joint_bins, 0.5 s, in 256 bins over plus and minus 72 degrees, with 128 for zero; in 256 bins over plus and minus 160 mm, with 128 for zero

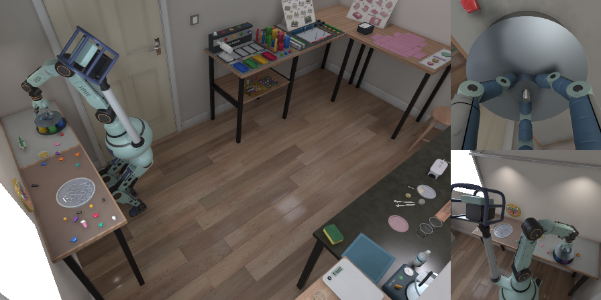R joints 43 4 113 9 56 9, 288 -263 85, -1 0 -100, 54 -84 -1, 29, tips 0 -22 147, 19 11 146, -21 11 146. Torso joints 152. Base. Camera 294 1712 1411, -42 -56 -71, -80 59 1

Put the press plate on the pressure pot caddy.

128 128 127 128 129 128 60 128 111 135 146 139 137 109 141 138 128 128 128 128
